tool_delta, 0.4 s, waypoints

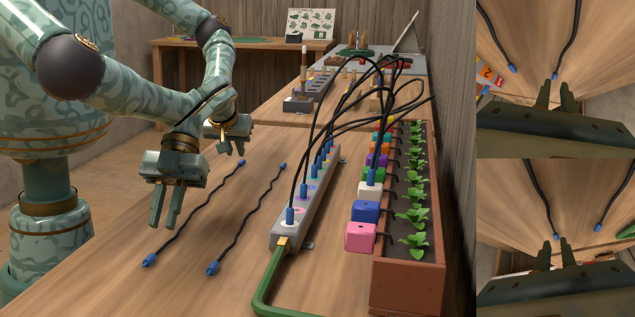R -128 387 910, -17 76 -63, 96 0 -27, 19. L -6 386 1345, 20 76 62, -95 0 30, 19. Base. Camera 439, 0 29 96, 100 0 0

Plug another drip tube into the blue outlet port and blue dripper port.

R484499545 L489498542501500502500 B500500500
